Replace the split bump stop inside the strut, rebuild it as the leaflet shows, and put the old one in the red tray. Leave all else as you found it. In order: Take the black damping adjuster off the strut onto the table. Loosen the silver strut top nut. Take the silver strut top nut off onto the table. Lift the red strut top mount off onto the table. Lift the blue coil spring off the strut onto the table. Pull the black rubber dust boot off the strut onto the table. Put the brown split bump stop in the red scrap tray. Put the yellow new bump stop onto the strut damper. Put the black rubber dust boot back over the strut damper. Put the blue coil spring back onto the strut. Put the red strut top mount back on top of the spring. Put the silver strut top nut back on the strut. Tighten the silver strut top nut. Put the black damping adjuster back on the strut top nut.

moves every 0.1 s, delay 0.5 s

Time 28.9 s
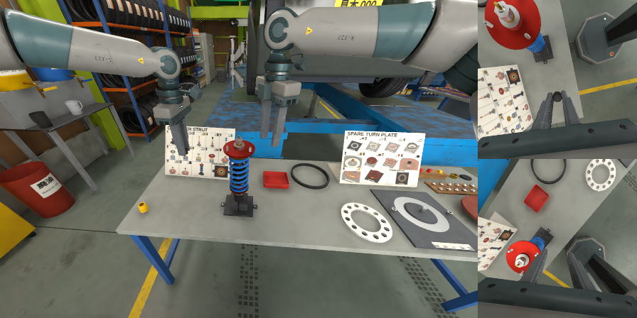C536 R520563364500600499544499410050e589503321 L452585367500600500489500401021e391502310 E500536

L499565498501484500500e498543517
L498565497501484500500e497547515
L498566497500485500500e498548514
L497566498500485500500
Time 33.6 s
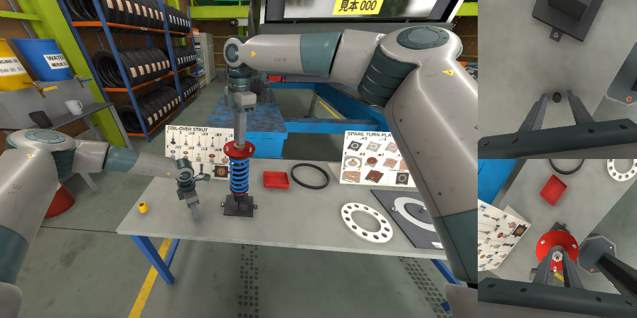C536 R502574377500600500543500410023e572509328 L448665366500600500549500413050e388553325 E500536

R501499498500438500500 L500492499
R501499498500435500500 L500483499
R501499498500434500500 L500467498
R501499498500434500500 L499453497500500500512
R501499498500434500500e499512505 L496442493e489466489
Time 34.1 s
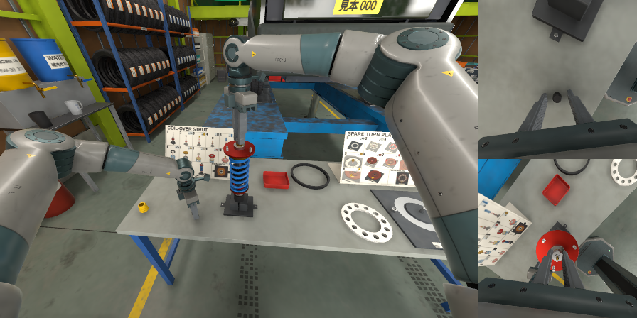C536 R502574377500600500563500422023e572511329 L448665366500600500549500413050e388553325 E500536

R501499498500434500500 L493439488e486463485
R501499498500434500500 L491438484500501500500
R501499498500434500500 L490439482
R502499498500434500500 L489438482
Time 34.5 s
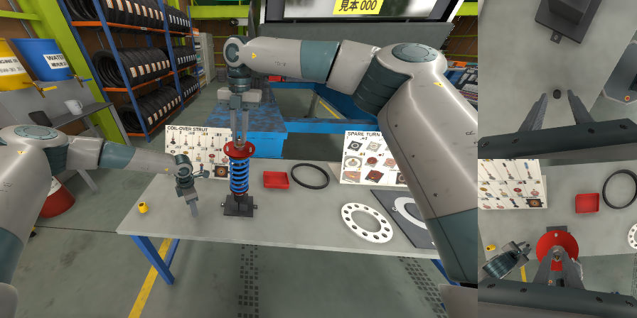C536 R502574377500600500600500492023e573516331 L448656366500600500549500413055e386547323 E500536

R502499498500434500500 L489438482499501501500
R502499498500434500500 L489438482e487470478
R502499498500434500500 L489439482e488471478
R502499498500434500500 L489438482499501500500e488473477
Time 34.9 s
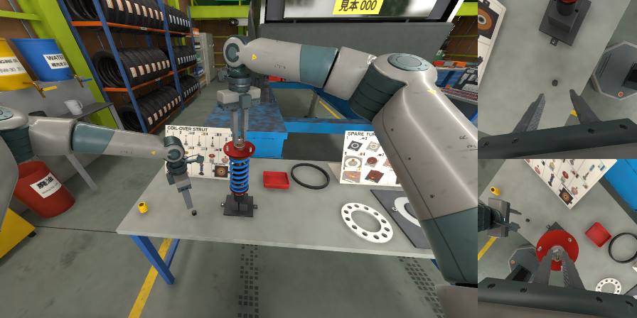C536 R501573377500600500574500567023e573519332 L445634361501600501548500412062e379534316 E500536

R502499498500433500500 L490438482e489475477
R502499498500433500500 L490438482500501500500e491476477
R502499498500434500500 L490438482500501501500
R502499499500434500500 L489439482
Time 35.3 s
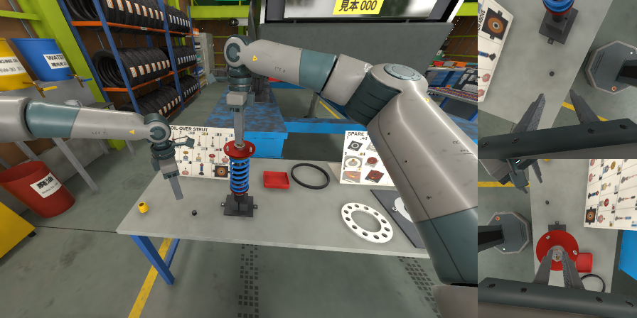C536 R502573377500600500513500599023e574522333 L441615356500600501547500412062e375526310 E500536

R502499499500434500500 L489439482499501501500
R502499499500434500500 L490441483e497480481
R502499499500434500500 L491444484499501500500e499480482
R502499499500434500500 L493456487
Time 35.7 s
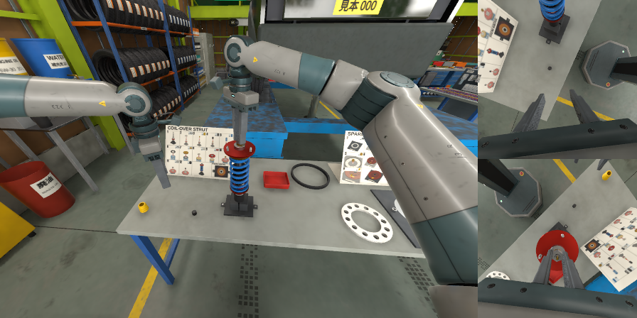C536 R502573377500600500429500570023e573526335 L437591350501600501546500411062e369514298 E500536

R502499499500438500515 L496468490500501501500
R501499499500456500500 L498483494
hold
hold
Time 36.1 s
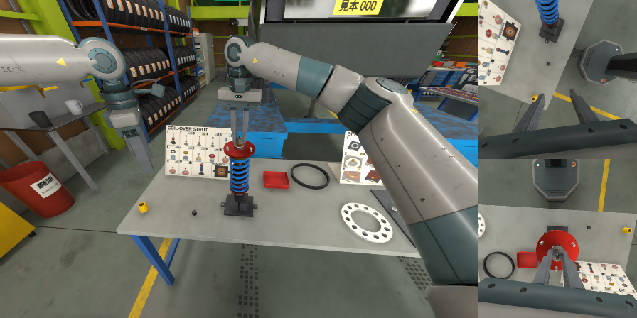C536 R502573377500600500400500496023e573529336 L433570344501600500545500411062e367507290 E500536

R501499498500502500500e499494499
R501499498501523500500e501477494 L501499499
R501498498501545500500e502469491
R502498498500561500500
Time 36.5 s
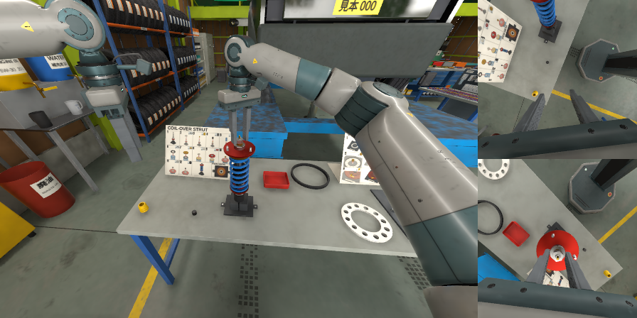C536 R502573378500600500418500442038e572531336 L431562342500600500544500410062e366504287 E500536

R502498499500566500500
R501500499500567500500
R501500499500568501500e498489496
R501499499500568501500
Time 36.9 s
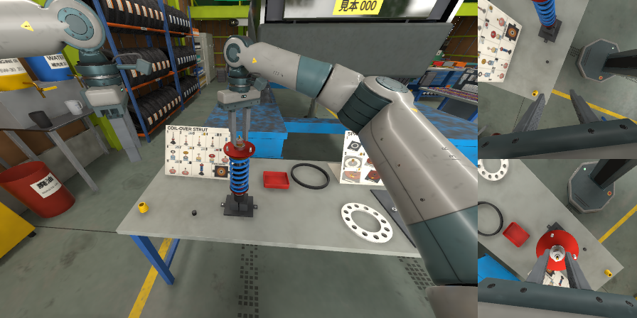C536 R502574377500600500407500462038e573524334 L431562342500600500544500410062e366504287 E500536

R501498498500568501500
R501498498500567500500
R501499499500567500500
R501499499501567500500
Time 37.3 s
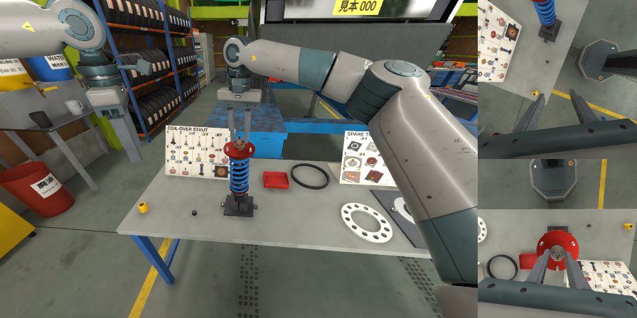C536 R502574377501600500409501542038e573520333 L431563342500600500544500410062e366504287 E500536

R501499499501568500500e496487495
R501499498500568500500
R502498499500567500500
R502499499500565500500
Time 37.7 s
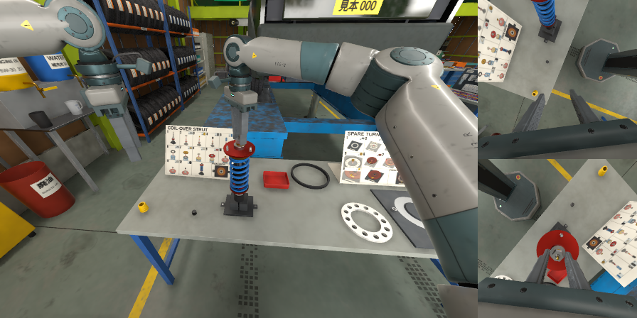C536 R502573377500600500470501595038e572515331 L431562342500600500544500410062e366504288 E500536

R501499499501563500500
R501500499501564500500
R501499498501565500500
R501499498500567501500
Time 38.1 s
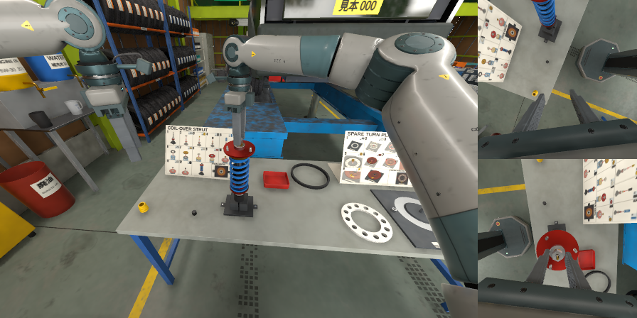C536 R502573377501600500550500586038e572510329 L431562342500600500544500410062e366504288 E500536

R501498498500567501500
R501499499500567500500
R501499499500567500500
R501499499500568500500
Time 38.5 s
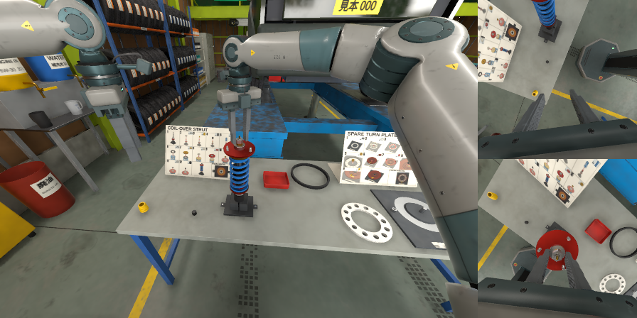C536 R502573378501600500597499525038e570506327 L431562342500600500544500410062e366504288 E500536

R502499499500568500500
R502499499500568500500
R501499499500566500500e484484490
R501498499500549500500
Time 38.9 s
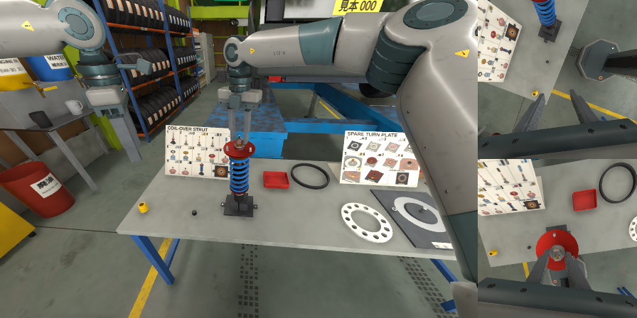C536 R501573377500600500584500445038e568501324 L431562342500600500544500410062e366504288 E500536

hold
hold
R502499499500502500462
hold
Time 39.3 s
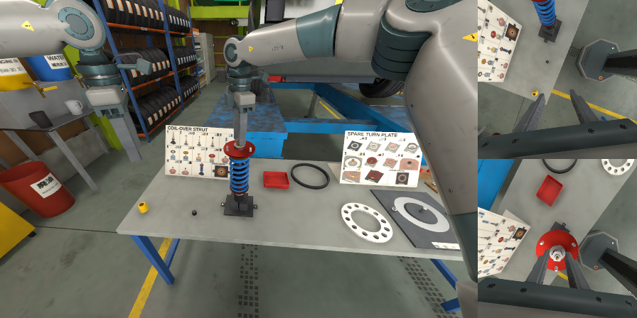C536 R502574378500600500516500401038e565495321 L431562342500600500544500410062e366504288 E500536

hold
hold
hold
hold
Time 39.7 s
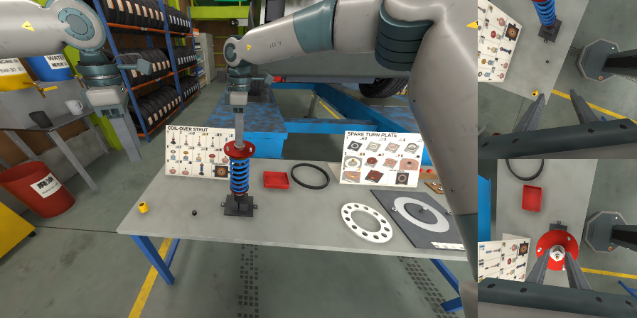C536 R502573378500600500493500400023e563493319 L431562342500600500544500410062e366504288 E500536

R501499498501477500500
R501499498501453500500
R501499498500437500500
R501499498500433500500
R501499498500433500500
R501499498500433500500
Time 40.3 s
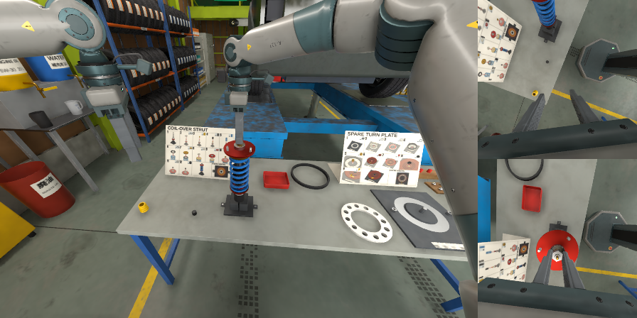C536 R502573378500600500494500400023e564494319 L431562342500600500544500410062e366504288 E500536

R501499498500433500500
R501499498500432500500
R501499498500432500500e504517509
R501499498500432500500
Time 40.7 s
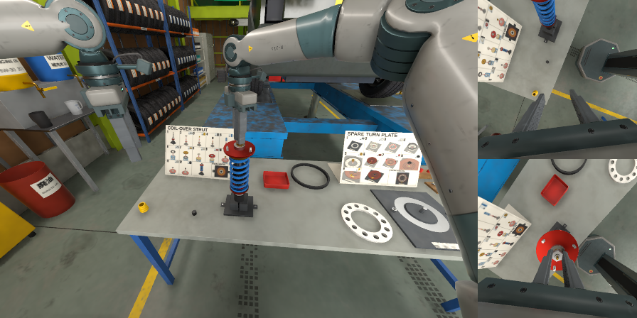C536 R502573377500600500563500422023e568500323 L431562342500600500544500410062e366504287 E500536

R501499498500433500500
R501499498500433500500
R501499498500433500500
R501499498500432500500e500515507
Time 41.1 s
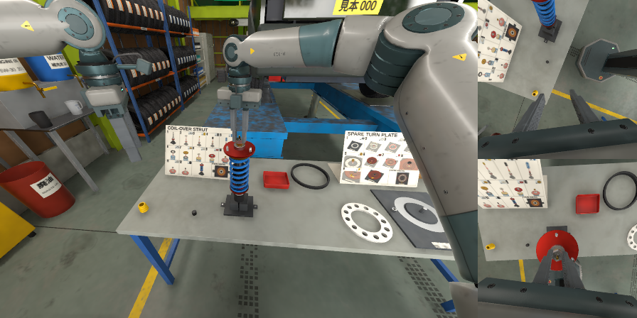C536 R502573377500600500600500494023e571506327 L431562342500600500544500410062e366504287 E500536

R501499498500432500500
R501499498500432500500
R501499498500433500500
R501499498500433500500
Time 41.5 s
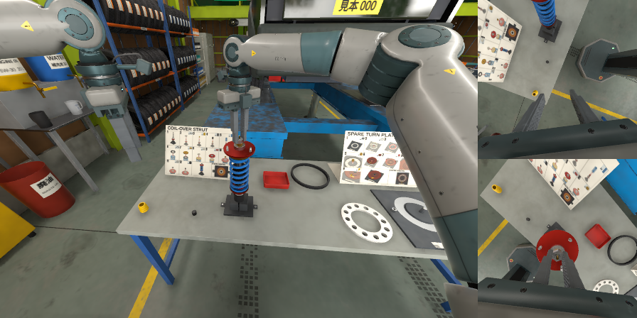C536 R502573377500600500578500562023e572510328 L431562342500600500544500410062e366504287 E500536

R501499498500433499500e497512505
R501499498500432499500
R501499498500432499500
R501499498500432499500
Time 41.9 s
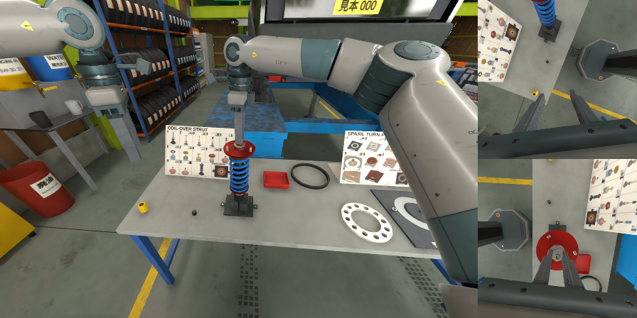C536 R502573377500600500496500600023e573516331 L431562342500600500544500410062e366504287 E500536

R501499498500433500500
R501499498500433500500
R502499498500432499500e496508503
R502499498500436499515
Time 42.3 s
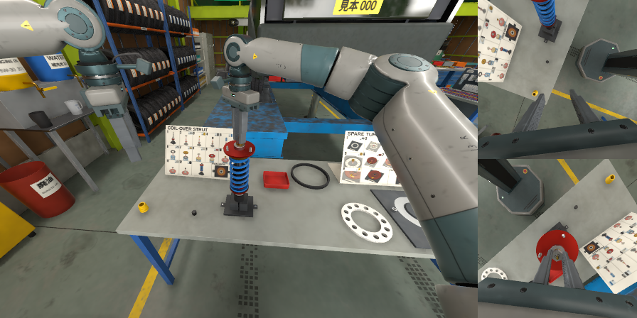C536 R502573377500600500424500565023e573520333 L431562342500600500544500410062e366504287 E500536

R501499498500455500500
R501499499
R501499499500493500500
R502499499500503500500
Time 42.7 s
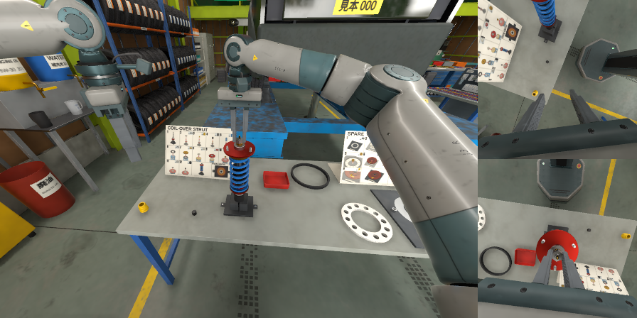C536 R502573377500600500401500487023e573524334 L431562342500600500544500410062e366504287 E500536

R501499499500523500500
R501499499500545500500
R501499499500560500500
R501499499500566500500
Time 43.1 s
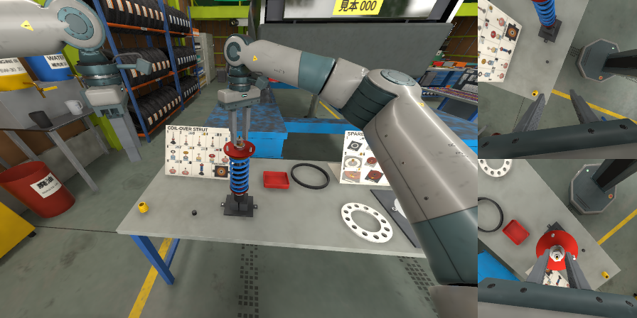C536 R502573377500600500419500441038e573525335 L431562342500600500544500410062e366504288 E500536

R501499499500568500500e497489497
R502499498500568500500
R501498498501568500500
R501499498500567500500
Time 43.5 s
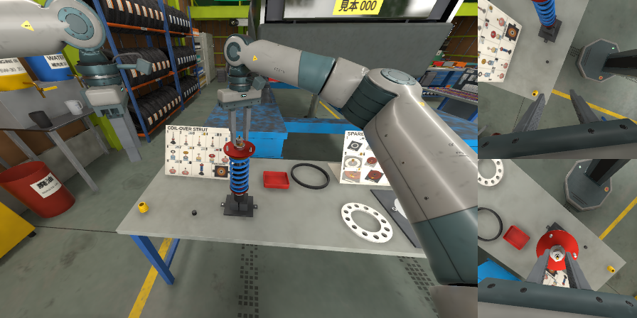C536 R502573377500600500407500462038e573524334 L431562342500600500544500410062e366504287 E500536

R501499499500567500500
R501499499500567500500
R501499499501568500500e498488495
R502499499501568500500
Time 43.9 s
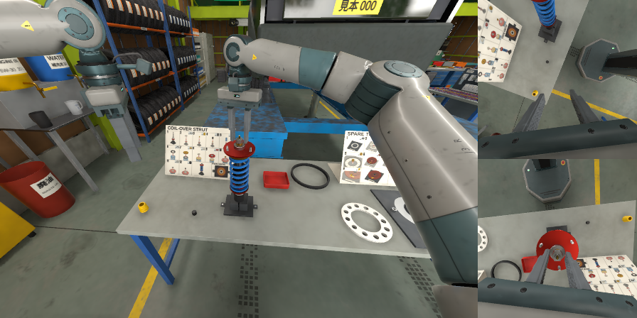C536 R502573377500600500414500551038e573519333 L431562342500600500544500410062e366504287 E500536

R501498498501568501500
R501499498500567501500
R501499499500567501500e495488495
R502500499500567500500
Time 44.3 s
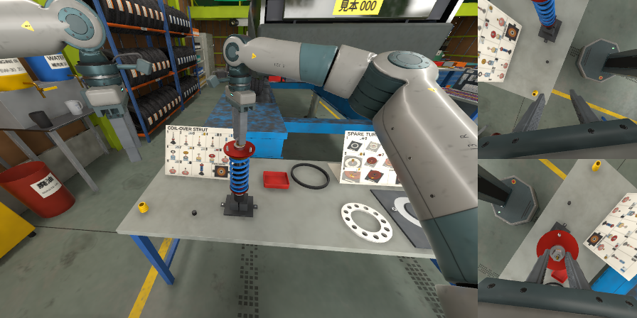C536 R502573377501600500480501598038e572516331 L431562342500600500544500410062e366504287 E500536

R501499499500568500500
R501498499501568500500
R501498499501568500500
R501499499500567500500e492485492
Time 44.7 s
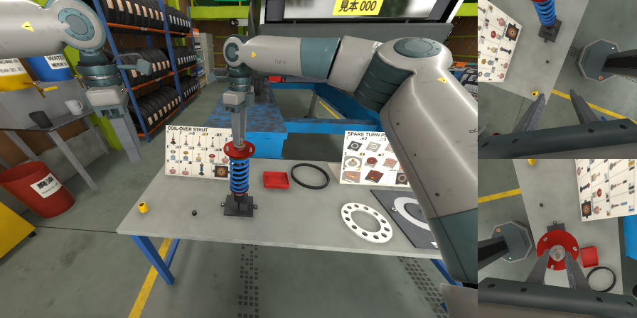C536 R502573377500600500559500581038e572511329 L431563342500600500544500410062e366504288 E500536

R501499498500567500500
R501499499500567500500
R501499499501567500500
R502499499500568500500
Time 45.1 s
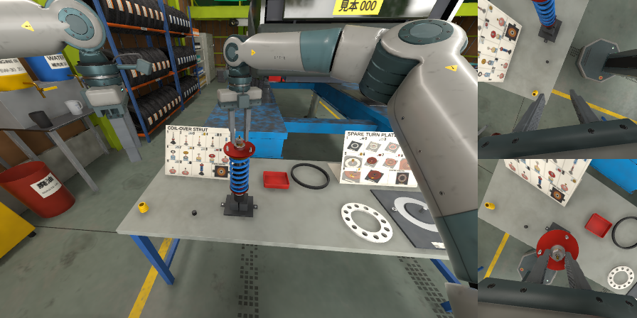C536 R502573378500600500599500510038e571506327 L431562342500600500544500410062e366504288 E500536

R501498498500568500500
R501499498500564500500
R501499499500544500500
R502499499500522500500
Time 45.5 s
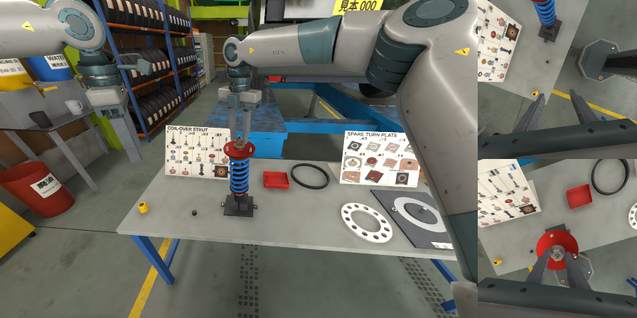C536 R502573378500600500575499434038e568500323 L431563342500600500544500410062e366504288 E500536

hold
R502499499500501500462
hold
hold
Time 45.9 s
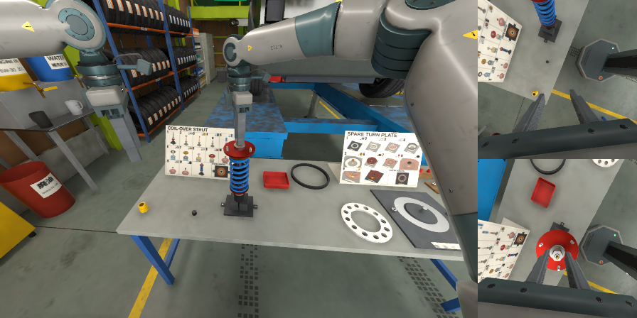C536 R502573377500600500504500400038e564495320 L431563342500600500544500410062e366504288 E500536

hold
hold
hold
R501499498501477500500
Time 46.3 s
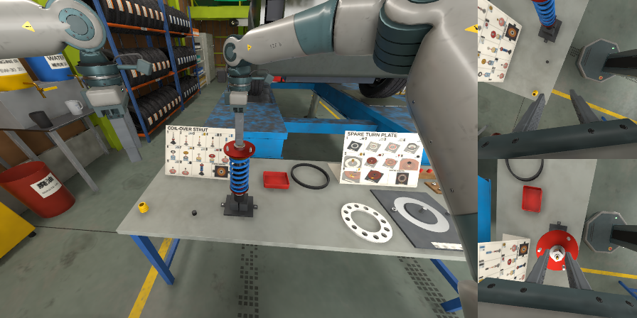C536 R502573378500600499493500400024e564494320 L431563342500600500544500410062e366504288 E500536

R501499498501454500500e505512508
R501499498500438500500
R501499498500433500500
R501499498500432501500
R501499498500432501500
R501499498499432500500e505518510
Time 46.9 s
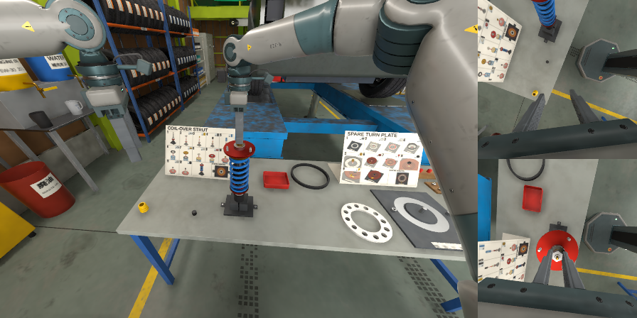C536 R502573378501600500508500400023e565496321 L431563342500600500544500410062e366504288 E500536

R501499498499432500500
R501499498499433500500
R501499498499433500500
R501499498499433500500
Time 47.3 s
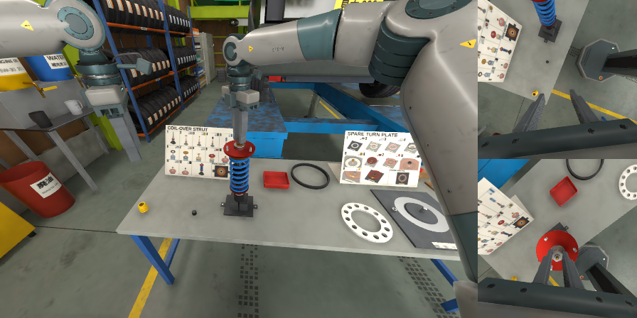C536 R502573377501600500577500437023e569502324 L431562342500600500544500410062e366504287 E500536

R502499498499432500500
R502499498499432500500e500515507
R502499498500432500500
R502499498500433500500
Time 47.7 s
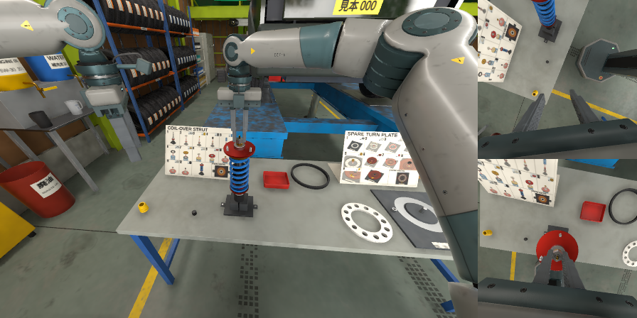C536 R502573378500600501599500515023e571507327 L431562342500600500544500410062e366504287 E500536

R502499498500433499500
R502499498500433499500
R502499498500432499500
R502499498500432499500
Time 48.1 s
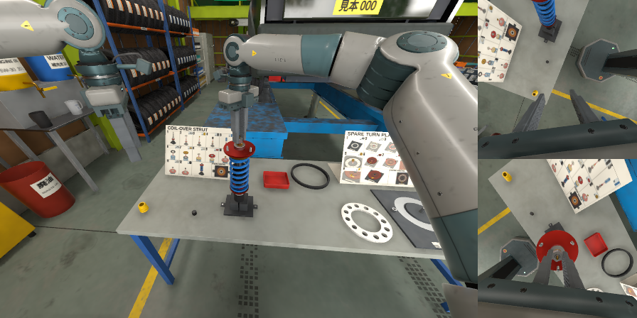C536 R502573378500600500555500583023e573512330 L431562342500600500544500410062e366504287 E500536

R502499499500432499500e496509504
R502499499500433499500
R502499499500433499500
R502499499500433500500
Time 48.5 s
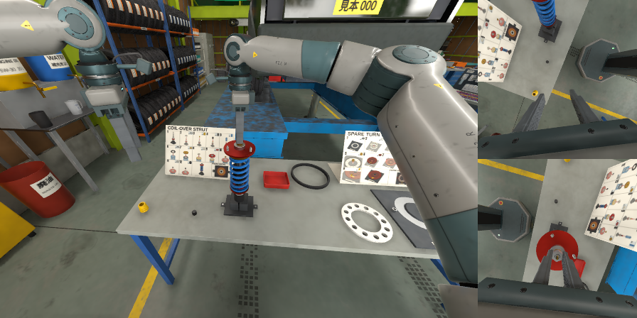C536 R502573377500600500476500597023e573517332 L431562342500600500544500410062e366504287 E500536

R502499499500432500500
R502499499500432500500
R502499499501436500515
R501499499501456500500
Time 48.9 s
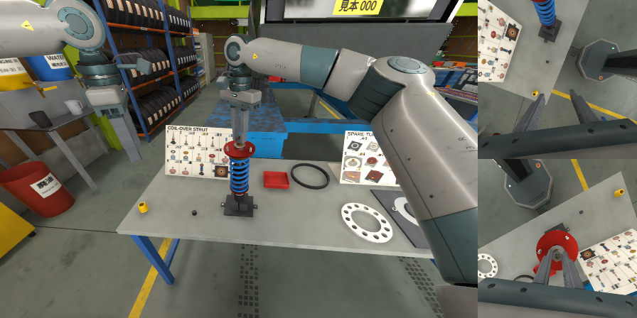C536 R502573377500600500412500548023e573521333 L431562342500600500544500410062e366504288 E500536

R501499499500478500500
R500499499500493500500
R500499498500502500500
R501499498500523500500
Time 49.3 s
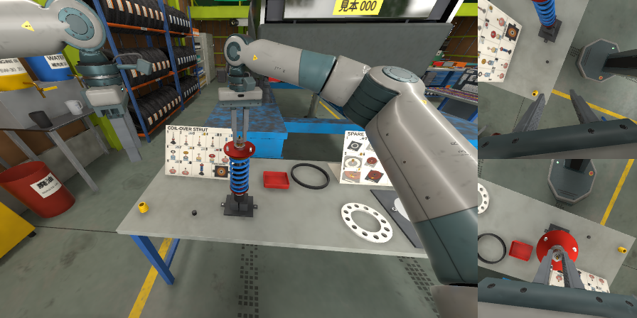C536 R502573377500600500406500467023e573525335 L431562342500600500544500410062e366504288 E500536

R501499498500545500500e498493498
R502499499500561500500
R502499499500566500500
R501499499500567500500
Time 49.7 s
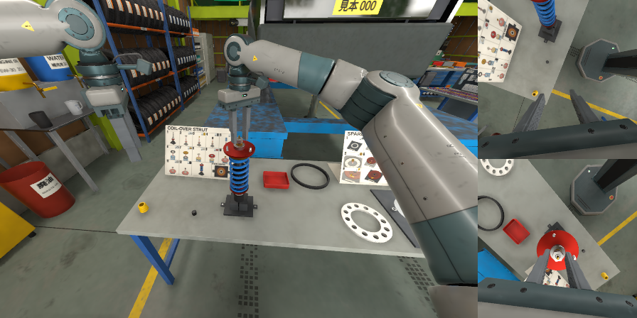C536 R502573378500600500419500441038e573525335 L431562342500600500544500410062e366504287 E500536

R501499499500567500500
R501498498500568500500
R501499498501568500500e499489496
R501499498501568500500
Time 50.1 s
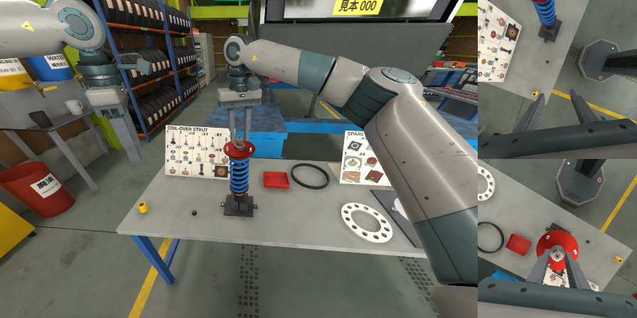C536 R502573377500600500400500492038e573522334 L431562342500600500544500410062e366504287 E500536

R501499499501567500500
R501499499500567501500
R501499499500567501500e497489495
R501498499500568501500
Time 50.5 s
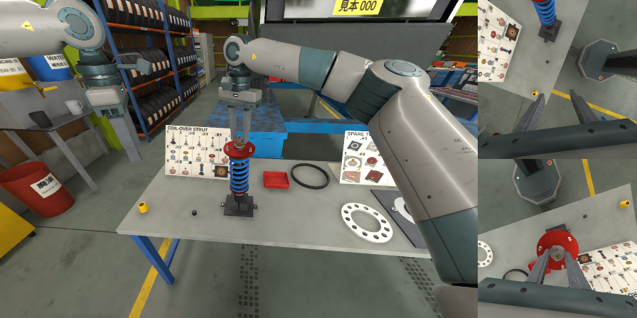C536 R502573378501600500420501560038e573520333 L431562342500600500544500410062e366504287 E500536

R502499499500568500500
R501498499501568500500
R501499498501567500500
R501499498501567500500
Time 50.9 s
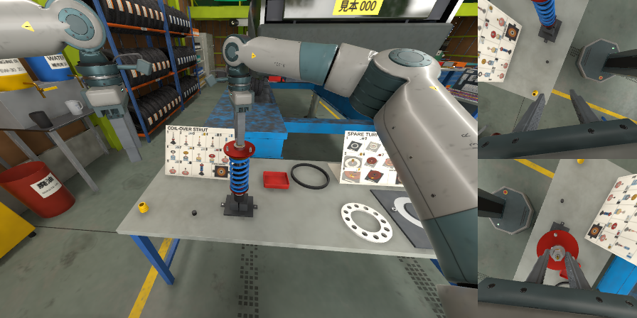C536 R502573377501600500501500600038e572515331 L431563342500600500544500410062e366504288 E500536

R502499498500567500500e494486494
R502499499500568500500
R501499499500568500500
R501499499501567500500
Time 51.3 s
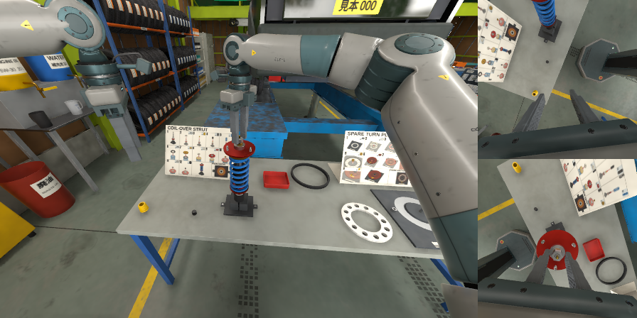C536 R502572378500600500575500566038e572510329 L431562342500600500544500410062e366504288 E500536

R501499499501567500500
R501499499500567500500e489484490
R501499499500568501500
R501498499500568500500
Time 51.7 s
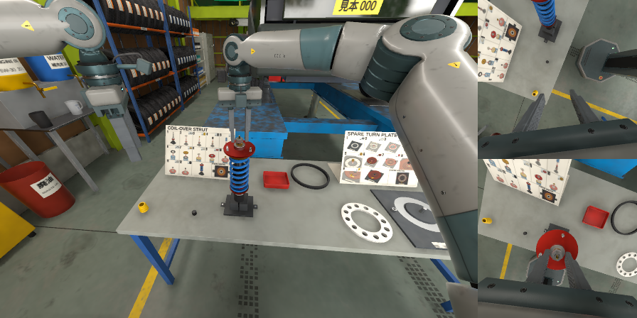C536 R502573377501600500599499490038e570505326 L431562342500600500544500410062e366504288 E500536

R501498498500564500500
R502499499500544500500
R502499499501522500500
hold
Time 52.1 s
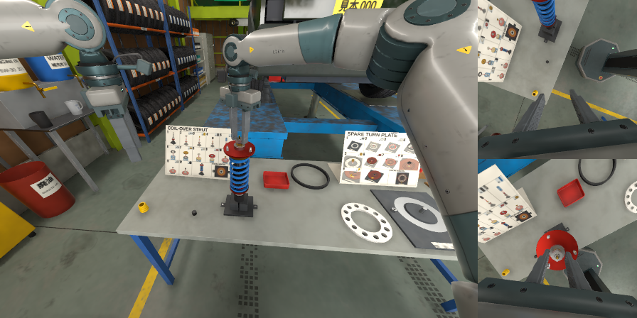C536 R502573377500600500560499420038e567498323 L431563342500600500544500410062e366504288 E500536

R501499498500501500462
hold
hold
hold
